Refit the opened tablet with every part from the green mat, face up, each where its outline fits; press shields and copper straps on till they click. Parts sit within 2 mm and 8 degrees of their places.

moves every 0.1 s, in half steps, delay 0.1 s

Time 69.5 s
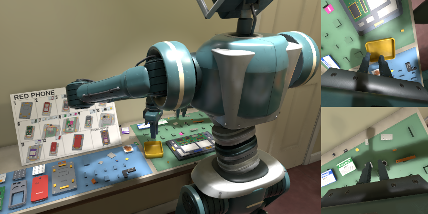C526 R529655544497590543600499509020e602582518 L499648481500600500472500404025e439579435

R476514572514508502500
R484516552508504500500
R490516533
R495512515
hold
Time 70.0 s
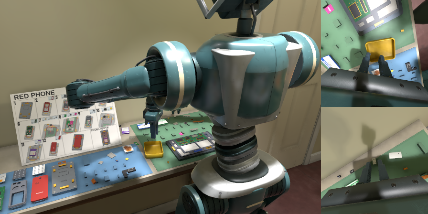C526 R525659556498587549600499505020e595584516 L499648481501600500472500404025e439579435

R500502500
hold
R500502500
R500514508500502500500
R500526515500504500500
R500526515500504500500
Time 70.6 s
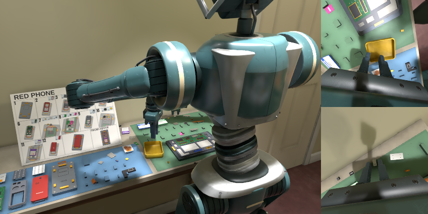C526 R526662558499587549600499504020e594586515 L499648481501600500472500404025e439579435

R498518512
R500510508
hold
hold
R500500500500500500480
hold
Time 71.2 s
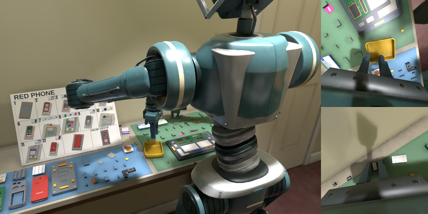C526 R525664560499587549600499503020e592587514 L499648481501600500472500404025e439579435

hold
hold
hold
hold
R501488498
R502476492500498500500
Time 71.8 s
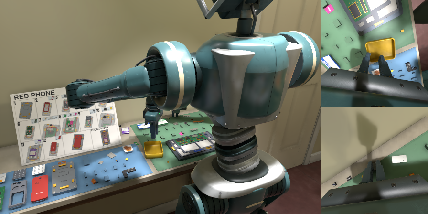C526 R525664559499587549600499503010e592586514 L499648481501600500472500404025e439579435

R506472473500484500500e536478519
R511478449500466500500
R513484431500450500500
R513486422500440500500
R514490419500434500500
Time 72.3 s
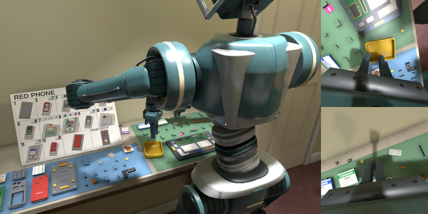C526 R528658546483587547594499535010e606582519 L499648481501600500472500404025e439579435

R515492417500432500500
R515494415500432500500e556472509
R517496415498432499500
R518498413498432499500
R518498413498432499500
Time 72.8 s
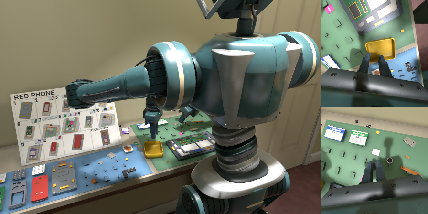C526 R532656524459587528556500583010e621576521 L499648481501600500472500404025e439579435

R519498412500434500500e524470505
R518500413500434500500
R520502412498432499500
R522504413498432499500e503476505
R522508421500434500500e497484503
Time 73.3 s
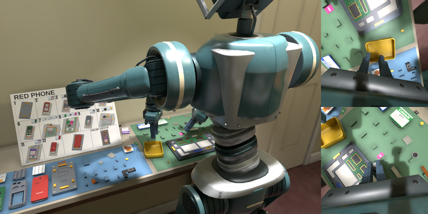C526 R537656501450587499499500600010e624568522 L499648481501600500472500404025e439579435

R519512431501436498500e491492503
R513512450500450500500e489500501
R507514469498468499500e494506500
R504510487500484500500e496506499
R501504496500494500500e498504499
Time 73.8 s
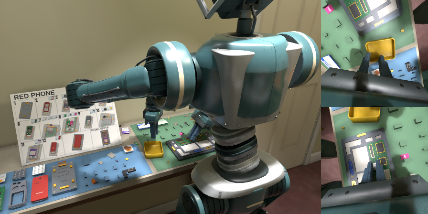C526 R540659489454587481462500592010e623569522 L499648481501600500472500404025e439579435

hold
hold
R500504500
R500508500
R500508500
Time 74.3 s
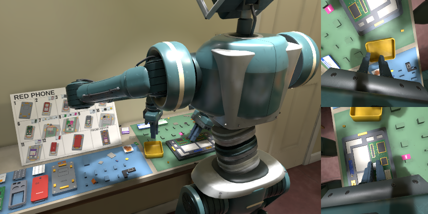C526 R540660489454587481462500592010e623569522 L499648481501600500472500404025e439579435

R500506500
R500506500
R500506500
R502506499
hold
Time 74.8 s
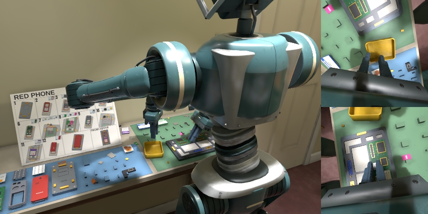C526 R540661489454587481462500592010e623570522 L499648481501600500472500404025e439579435

hold
R500500500500500500500
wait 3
R500500500500500500514
R500500500500500500503
R500496500
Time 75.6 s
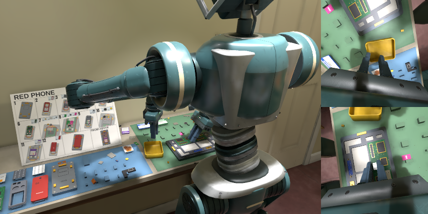C526 R540661489454587481461500592016e623570522 L499648481501600500472500404025e439579435

R501484504501500498500
R506474514502502494500
R514474544504506487500e505464506
R522480573509510478500e505462506
R528484592511512472500e496460505
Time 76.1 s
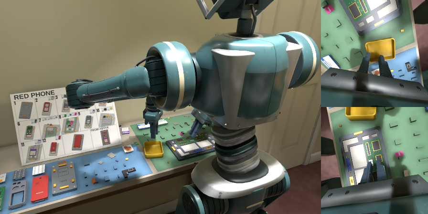C526 R543656497461591485465500594013e624563523 L499648481501600500472500404025e439579435

R530488599510512467503
R532492602510514466500
R532496602510514466500
R534500600510514466500
R531504597507512469500
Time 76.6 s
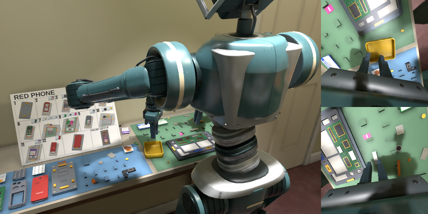C526 R551654524489599497477501597016e619556524 L499648481500600500472500404025e439579435

R528510588504508478500
R520514573504506487500
R515520548
R507518525
R503510509
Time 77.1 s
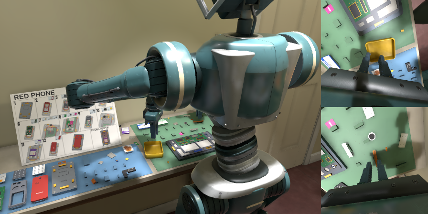C526 R557658540501600499481501598016e615558524 L499648481501600500472500404025e439579435

hold
hold
R500516500
R501530502
R502532501
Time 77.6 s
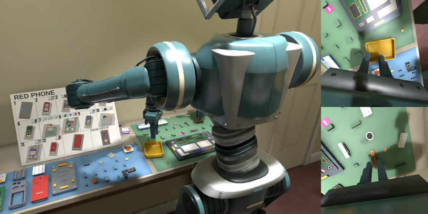C526 R557661540501600499481501598016e614561524 L499648481501600500472500404025e439579435

R500522500
R500512500
R499506502
hold
hold
R500502500500500500484
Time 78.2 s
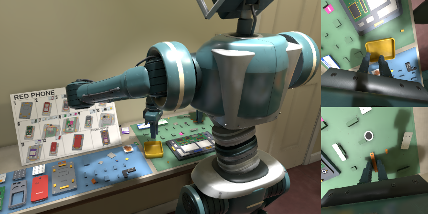C526 R557664540501600499481501598016e613563524 L499648481501600500472500404025e439579435

hold
hold
hold
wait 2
R500490500
R500478492
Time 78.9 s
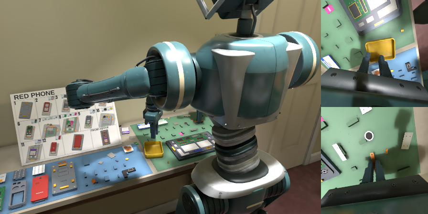C526 R557664540501600499481501598008e613562524 L499648481501600500472500404025e439579435

R495472467500498500500
R492476437500496500500
R490484415500494500500e508492500
R488488409500492500500e500500500
R487492404498490499500
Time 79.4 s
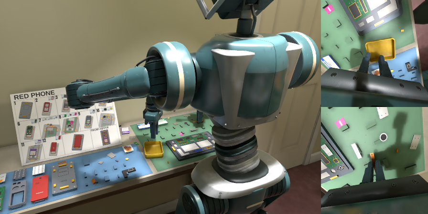C526 R555658526500600500478500598008e615559524 L499648481501600500472500404025e439579435

R487494404498490499500
R489496405498490499500
R487498404500490500500
R487498404500490500500
R488500402500490500500
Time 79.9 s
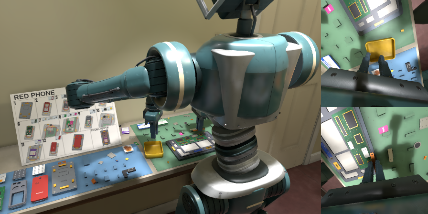C526 R551657501500600500469500595008e608560524 L499648481501600500472500404025e439579435

R488502402498490499500e448518493
R487506404498492499500e444520491
R489510413500494500500
R491512426500496500500
R492514450
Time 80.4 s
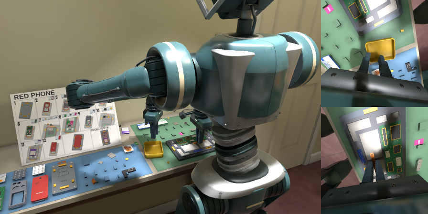C526 R548658478501600500462500593008e595567522 L499648481501600500472500404025e439579435

R497514470
R500510487
hold
hold
hold
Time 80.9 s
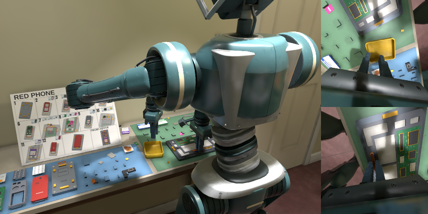C526 R548660472501600500462501593008e592570520 L499648481501600500472500404025e439579435

R498504501
R498508499
R498508499500498500500
R500506500
R500506500
R502506501
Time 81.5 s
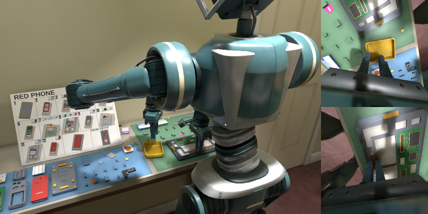C526 R547662472501600500461501592008e592570520 L499648481501600500472500404025e439579435

hold
hold
R500500500
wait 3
R500500500500500500514
R500500500500500500504
R500496500 L494498498
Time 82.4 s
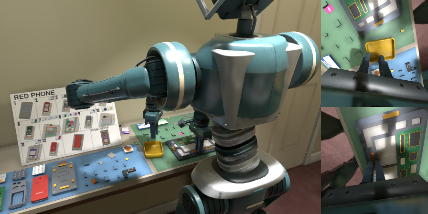C526 R547662472501600500461501592015e592570520 L499648481501600500472500404025e439579435

R502484501 L483494493
R515472507500506500500 L469490484
R540468520500520500500 L449494476
R565472534500536500513 L432500469
R584478546500552500500 L422504462
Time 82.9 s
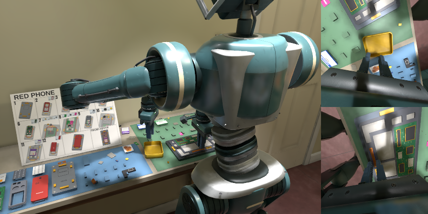C526 R553656475500600499470501595012e602566523 L490647477500600500472501404025e434576425

R595482552500562500500e632478507 L416508460
R599484551500566500500e642474495 L412512459
R599486551500564500500e652490473 L412514459
R599488553501564498500e660500455 L414516461
R601490554501566498500e656502434 L414518461
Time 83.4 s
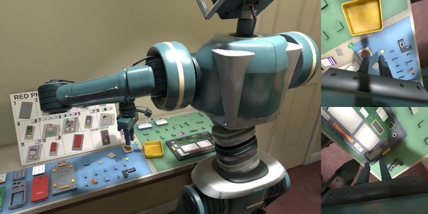C526 R577651487500600499525501597027e640563518 L468649467500600500472500404025e429568404

R601490554500566500500e646492419 L414520461
R599490551500558500500 L417524462
R592490549501542498500 L427526465
R579492543501526498500 L440528471
R561494533 L458526481
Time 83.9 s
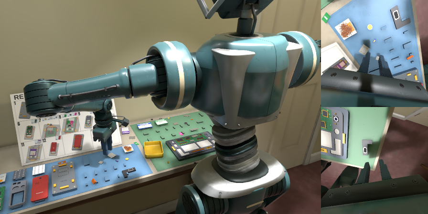C526 R602649500500600499568501573027e670559497 L447655458500600500471500404025e429564393

R541496523 L476522491
R519498512
R505500504500500500500
hold
hold
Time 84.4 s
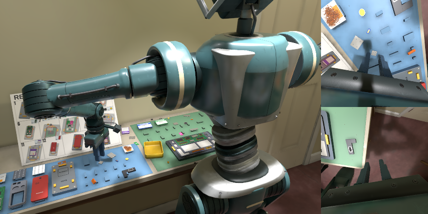C526 R609648504500600499570501571027e674558492 L442659456500600500471500404025e429564392

L500500500
hold
L500512500500504500500
L500528500500506500500
L500532500
L500524500
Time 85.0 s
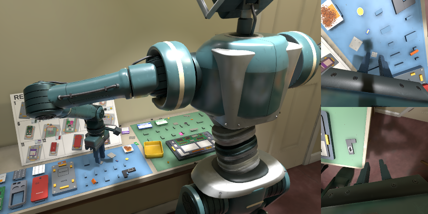C526 R609648504500600499570501571027e674558492 L442663456500600499469500405025e429566394

L500514500
hold
hold
L500500500500500500475
hold
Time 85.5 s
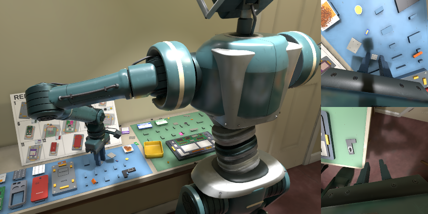C526 R609648504500600499570501571027e674558492 L442665456500600500469500405019e429567395

hold
hold
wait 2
L500486500
L506470502
L528464513500496500500
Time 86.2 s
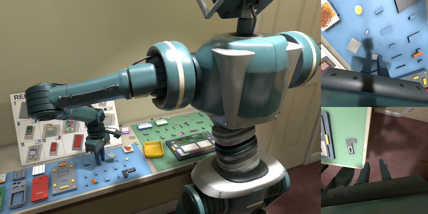C526 R609648504500600499570501571027e674558492 L442663456500600500469500405015e429566393

L556470523500492500500
L581480535498488499500
L594488541498482499500
L599492545500480500500e502530568
L602494543500480500500e508532578
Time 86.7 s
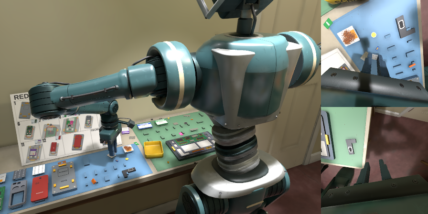C526 R609648504500600499570501571027e674558492 L460657464500600499480499402015e430571404

L602494543500480500500
L602496543500480500500
L599496545500480500500
L601498545498480499500
L601498545500480500500
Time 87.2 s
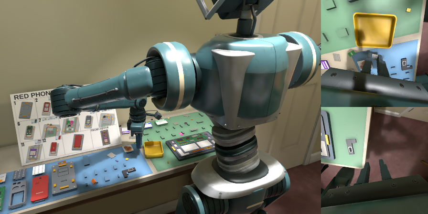C526 R609648504500600499570501571027e675558492 L488656475500600499498499400015e436581426

L601500545500480500500
L602500543500482500500e558532585
L601500545500482500500e565528582
L599500545502480501500e571528576
L601502545502480499500e577528569
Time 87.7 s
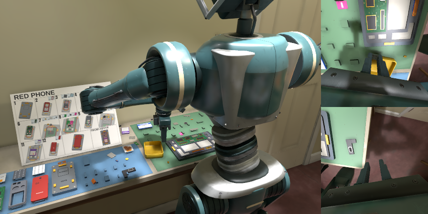C526 R609648504500600499570501571027e674558492 L515655486500600499515499401015e453590448

L601502545502480499500
L601504547500480500500
L601506545500480500500
L599506545502482499500
L586508539502486499500
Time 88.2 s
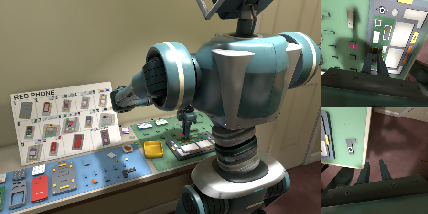C526 R609648504500600499570501571027e675558492 L542656497501600499533499406015e476596462

L572510532502490499500
L547512523
L528512513
L511508505
hold
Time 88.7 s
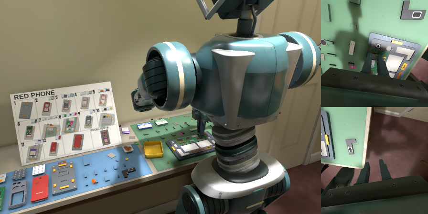C526 R609648504500600499570501571027e675558492 L556659503502600500539499408015e488597466

hold
hold
L499504502
L499508502
L500508500
L500506500
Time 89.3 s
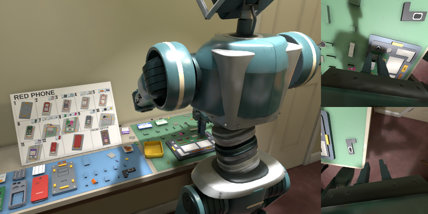C526 R609648504500600499570501571027e675558492 L556660503502600500539499408015e489598466

L500506500
L500506500
hold
hold
L500500500
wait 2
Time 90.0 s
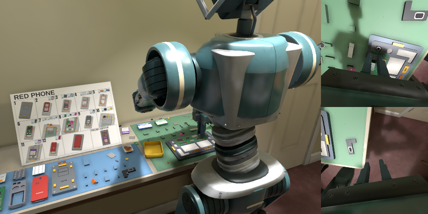C526 R609648504500600499570501571027e675558492 L556661503502600500539499408015e489598466

hold
L500500500500500500514
L500500500500500500503
L500494500
L502484494
L486474504499494502500
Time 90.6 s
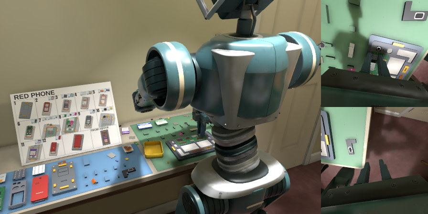C526 R609648504500600499570501571027e675558492 L556659503502600500539499408018e488597466

L456474514499476502500
L428478524500458500540
L412482530500444500540
L405486532500434500540
L402490533500430500540
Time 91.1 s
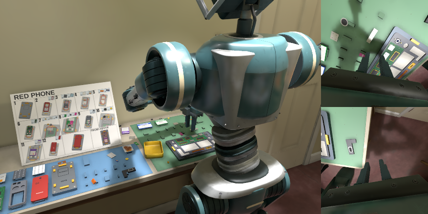C526 R609648504500600499570501571027e675558492 L538654510501600500571499430037e477596463

L402494533500432500540
L402494533500432500537
L402496533500432500500
L402498533500432500500
L402500533500432500500
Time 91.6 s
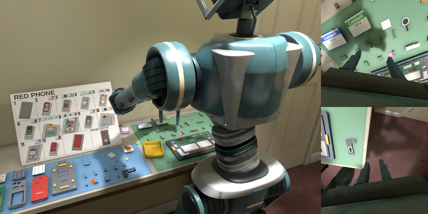C526 R609648504500600499570501571027e675558492 L512653519501600499599499485082e467596457

L402502535500430500500e477488493
L404504534500438500500
L413508530500456500500
L428514522500474500500
L451516516502488501500
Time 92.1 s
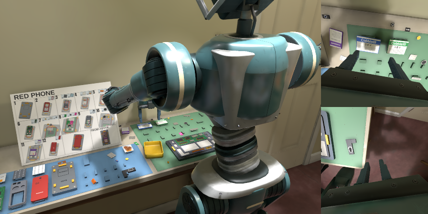C526 R609648504500600499570501571027e675558492 L489655527502600498595499531083e463593456

L472514510
hold
L498504501
hold
hold
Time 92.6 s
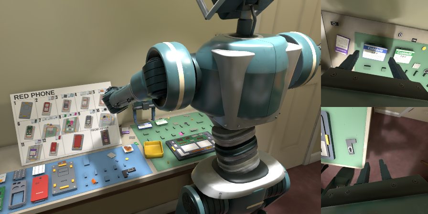C526 R609648504500600499570501571027e675558492 L485658528502600499595499533083e463593456

L502516501
L502530501
L500530500
L500522500
L500512500
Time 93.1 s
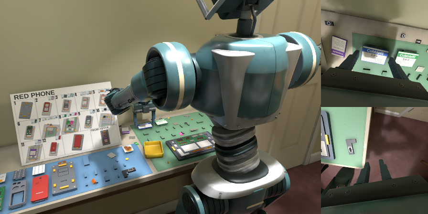C526 R609648504500600499570501571027e675558492 L486663528502600499595499532083e465595456

L502506501
L500500500
hold
L498500499499500502460
L500500500500500500460
L502500501500500500460
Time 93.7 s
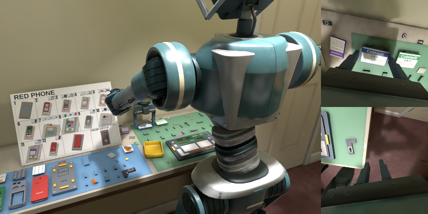C526 R609648504500600499570501571027e675558492 L486664528501600499595500532075e466595456

L500500500500500500490
L500500500500500500490
L500500500500500500490
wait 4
L502486499
L508476494
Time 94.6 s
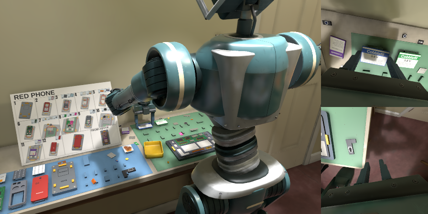C526 R609648504500600499570501571027e675558492 L486664528501600499595499532073e465595456

L526472477
L549480456498498499500
L566486441
L575490433500498500500e488518471
L578492430500498500500
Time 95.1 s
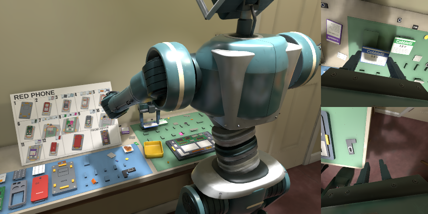C526 R609648504500600499570501571027e675558492 L496658518501600499594499534073e462598450

L578494430498496499500
L580498430
L580498430501498498500
L580500430500498500500
L580500430500496500500
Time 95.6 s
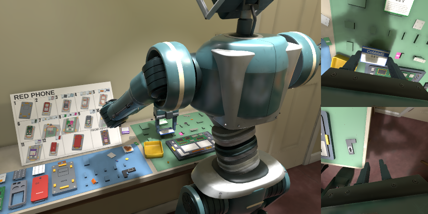C526 R609648504500600499570501571027e675558492 L516656500501600500593499536073e464605445

L580504430e525526493
L575506431500498500500
L569510439500498500500
L557512448
L540514466
